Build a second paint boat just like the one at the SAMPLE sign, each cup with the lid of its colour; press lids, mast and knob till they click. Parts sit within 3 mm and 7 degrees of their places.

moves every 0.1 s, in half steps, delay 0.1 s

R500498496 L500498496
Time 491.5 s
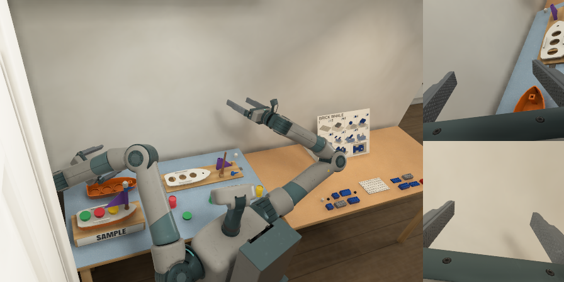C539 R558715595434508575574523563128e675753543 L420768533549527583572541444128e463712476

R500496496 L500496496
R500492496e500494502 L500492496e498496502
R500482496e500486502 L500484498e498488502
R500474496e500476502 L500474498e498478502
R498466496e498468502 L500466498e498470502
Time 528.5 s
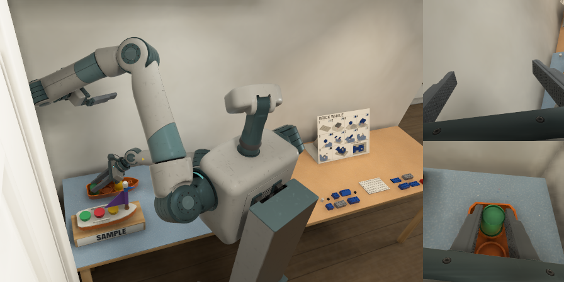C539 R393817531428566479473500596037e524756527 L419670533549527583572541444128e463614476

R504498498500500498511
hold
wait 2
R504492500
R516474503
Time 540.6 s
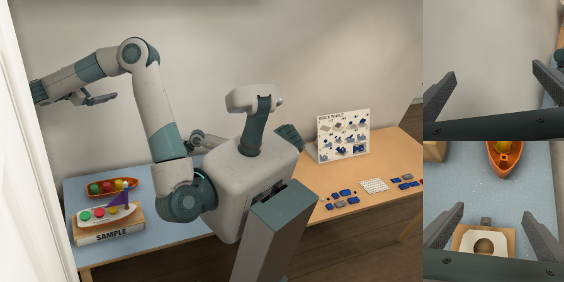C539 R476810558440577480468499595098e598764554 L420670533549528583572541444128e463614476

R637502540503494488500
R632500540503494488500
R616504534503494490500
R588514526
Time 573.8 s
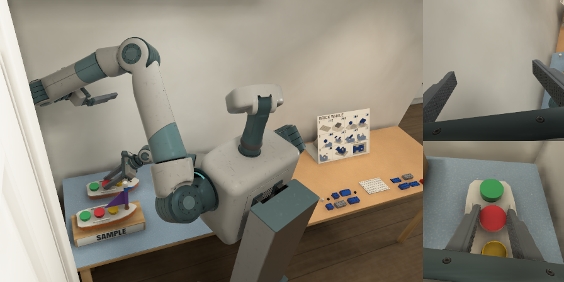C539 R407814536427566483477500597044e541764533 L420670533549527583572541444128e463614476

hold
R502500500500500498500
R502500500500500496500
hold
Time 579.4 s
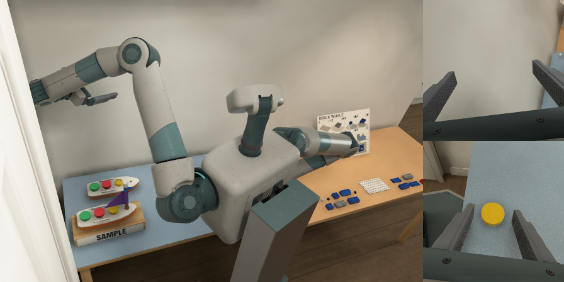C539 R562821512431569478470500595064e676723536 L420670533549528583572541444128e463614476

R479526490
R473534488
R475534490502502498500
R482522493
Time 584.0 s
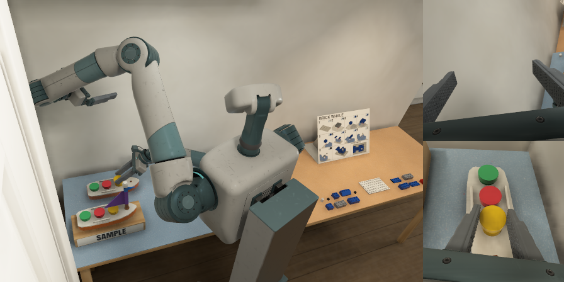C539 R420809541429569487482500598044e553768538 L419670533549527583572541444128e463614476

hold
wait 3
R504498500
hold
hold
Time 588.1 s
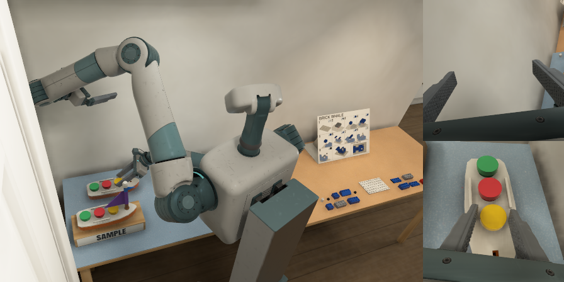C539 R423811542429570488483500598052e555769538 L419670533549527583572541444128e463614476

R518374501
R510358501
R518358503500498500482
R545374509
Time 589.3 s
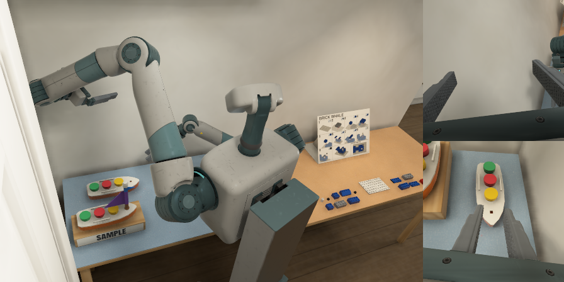C539 R461777552429568484477500597034e588762556 L420670533549528583572541444128e463614476

R648492537498492500500
R646492539500492500500
R646492537500492502500
R646492537
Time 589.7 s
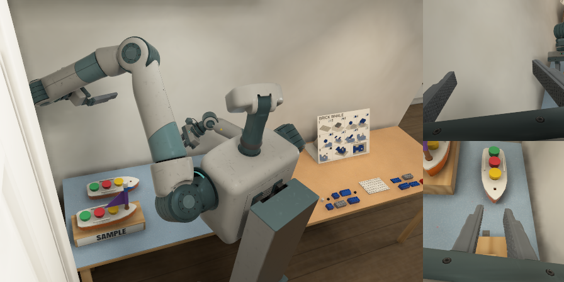C539 R484776559429568481474500597034e612757559 L420670533549528583572541443128e463614476

R646492537498494502500e643444496
R644490536498494500500e639436492
R644490534500492500500e635430488
R644490534500492500500
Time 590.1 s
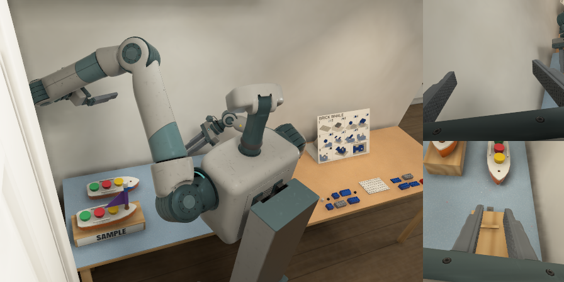C539 R507775565429567478471500596034e635747558 L420670533549528582572541443128e463614476

R644490536500492500500
R642490536
R644490536500494502500
R642490536500494502500e602398469
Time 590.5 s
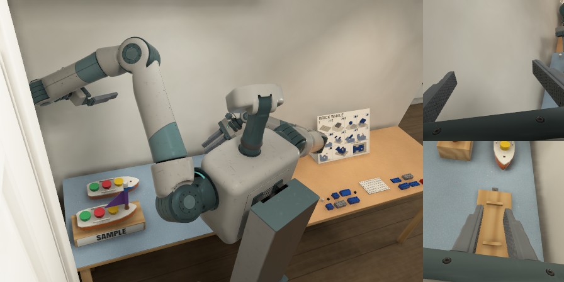C539 R527774570430567476468500595034e651736555 L420670533549528582572541443128e463614476

R638498534500492502500e587412466
R630518533e567442461
R608550526500494500500e543484461
R573590515
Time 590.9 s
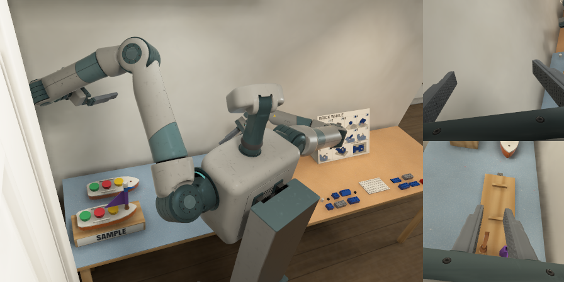C539 R551776577430566474465500594034e669721548 L420670533549528583572541443128e463614476

R540618507
R516630499
R504618498
R500594496
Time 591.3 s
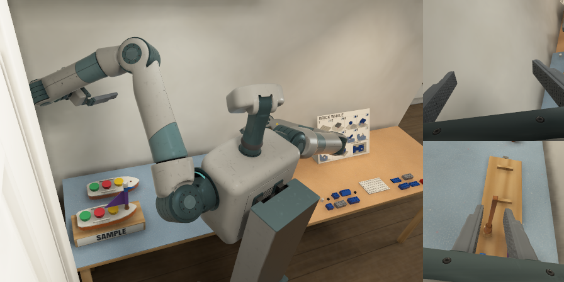C539 R556795578430566473464500593034e667731543 L420670533549528583572541444128e463614476

R500564496
R500534496
hold
hold
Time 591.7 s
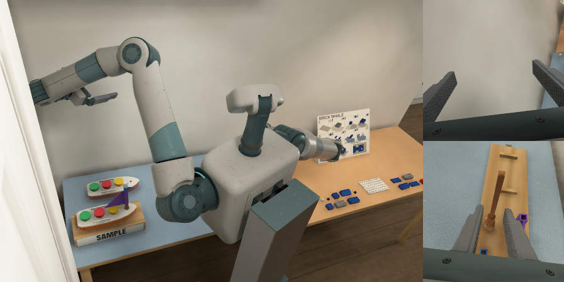C539 R555803578430566473464500593034e665736541 L420670533549528583572541444128e463614476

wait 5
R498498496
hold
hold
R490512493
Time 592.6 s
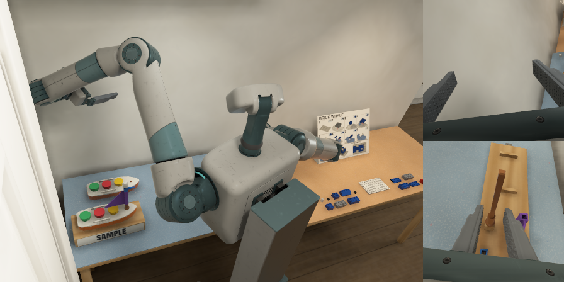C539 R555803578430566473464500593034e665736541 L420670533549528583572541444128e463614476

R481524489
R475532486498500500500
R473530486
R481520489
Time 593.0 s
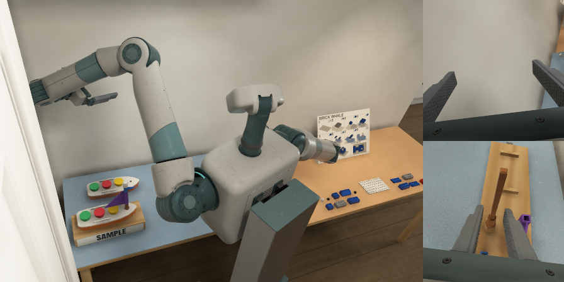C539 R553807577430566473464500593034e662740541 L420670533549528583572541444128e463614476

hold
R496504496
hold
hold
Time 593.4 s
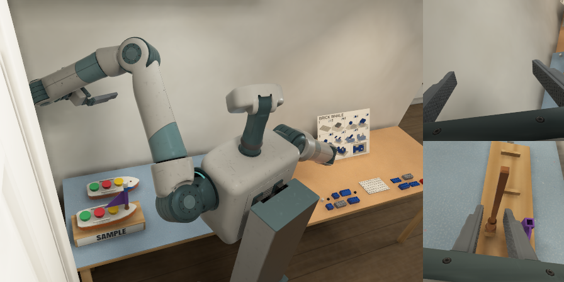C539 R551809576430566472464501593034e661742541 L420670533549528583572541444128e463614476

R500498498500500500466
hold
hold
hold
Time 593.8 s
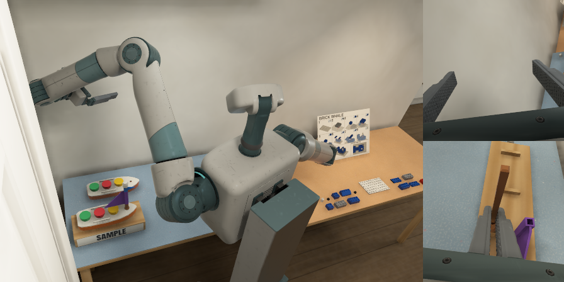C539 R551809576430566472464501593007e661742541 L420670533549528583572541444128e463614476

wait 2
R500476496
R500454496
R496428496
R484416493
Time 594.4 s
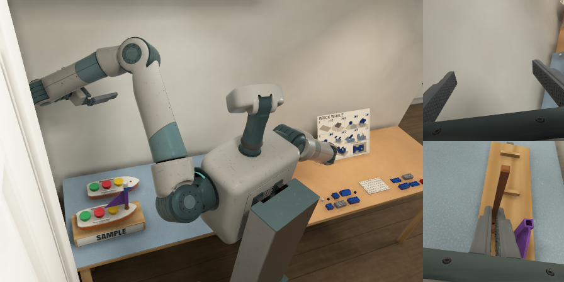C539 R551806576430566472464501593007e662739542 L420670533549528583572541444128e463614476

R449428484
R408450473
R374474465
R358486462
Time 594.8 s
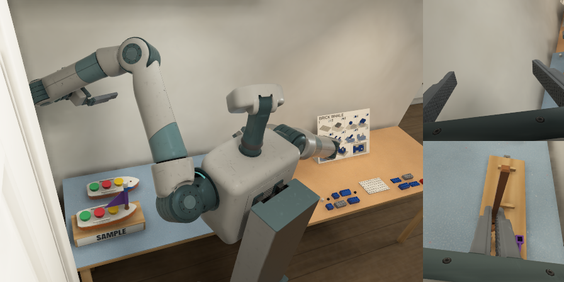C539 R542796573431566472464501593007e658739547 L420670533549528583572541444128e463614476

R352490461
R353492459
R353494459e374578519
R353494459
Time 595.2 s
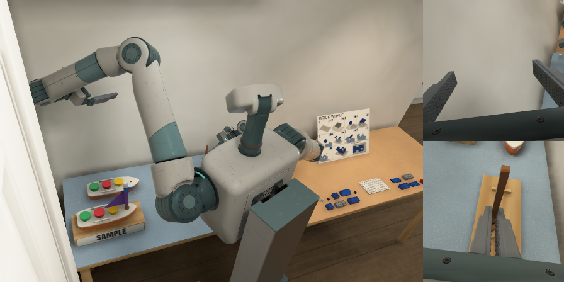C539 R520795568431566472463501593007e642750551 L420670534549528583572541444128e463614476

R351494459502500500500
R350494461
R350494461
R353496459
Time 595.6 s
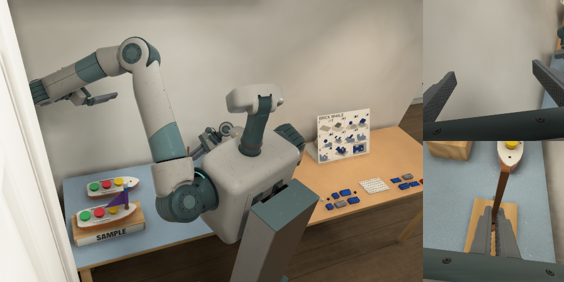C539 R496794562431566472463501593007e620760553 L420670533549528583572541444128e463614476

R353494459502498502500
R353494459
R353494459
R353494459
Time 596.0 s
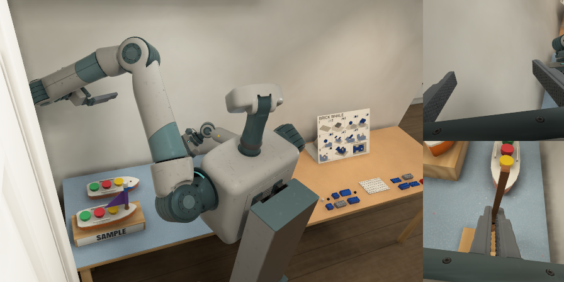C539 R473794556431566471462500593007e598765553 L420670533549528583572541444128e463614476

R353496459e349510481
R352496461e351504477
R360502462e358498474
R374508467e374494473
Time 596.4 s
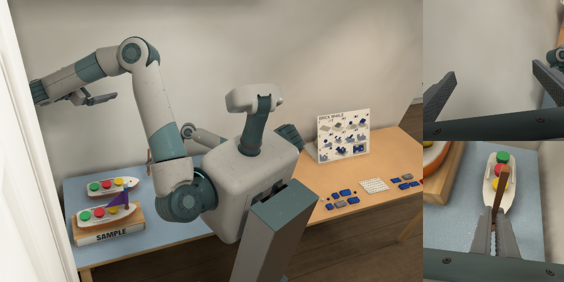C539 R450794550431566471462501592007e576766551 L420670533549528583572541444128e463614476

R406522473
R439532482
R471528492
L504498498
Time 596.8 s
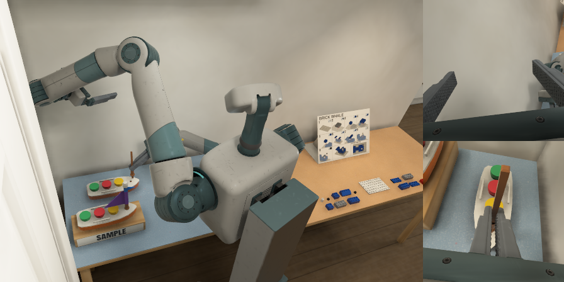C539 R435797546431566471462500592007e564766547 L419670533549527583572541444128e463614476

hold
hold
hold
hold
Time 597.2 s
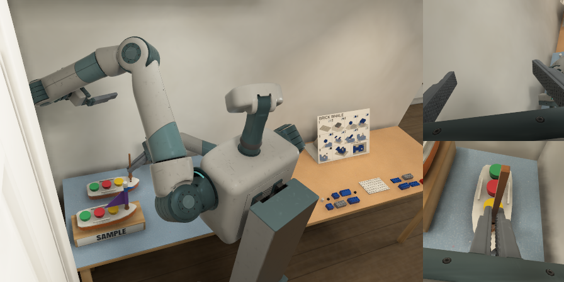C539 R434799546430566472462500593007e564766546 L419670533549528583572541444128e463614476

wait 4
R502500500
R502504500
R502510500
R504512500
R502514498
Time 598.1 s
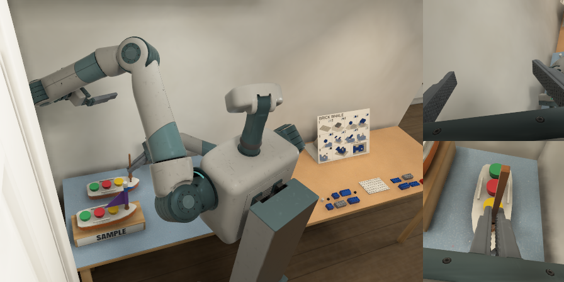C539 R434800547430566472462500593007e564766546 L419670533549527583572541444128e463614476

R502514500
R502514500
R502514500
R502514498
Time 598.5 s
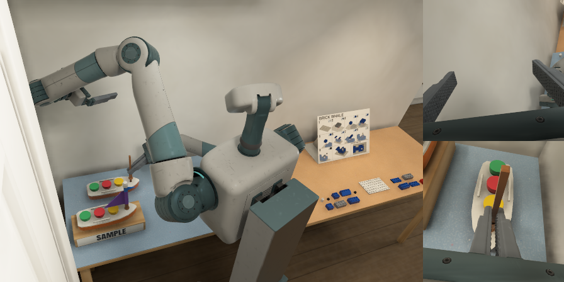C539 R434802547430566472462500593007e564766546 L419670533549527583572541444128e463614476

R502514498
R502514498500500498500
R502514498
R502514498
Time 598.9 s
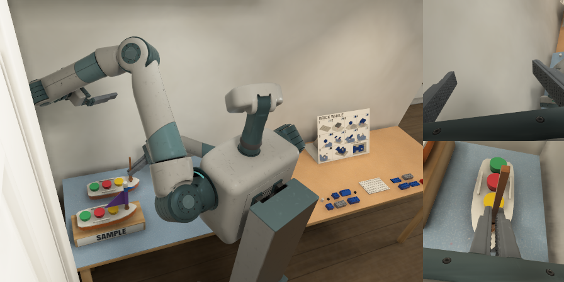C539 R434805547430566472462500593007e564767545 L419670533549527583572541444128e463614476

R504514498
R504514498
R504514498
R502514498
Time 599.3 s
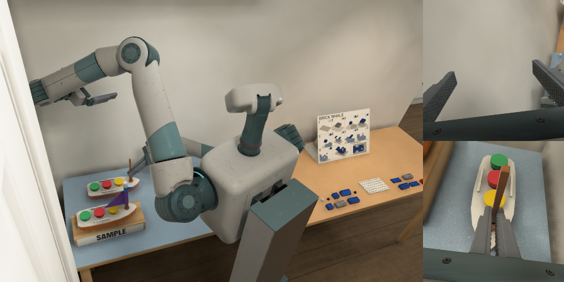C539 R434807547431566471462500593007e564767545 L419670533549527583572541444128e463614476

R504516498
R504522498
R504526496
R506530496
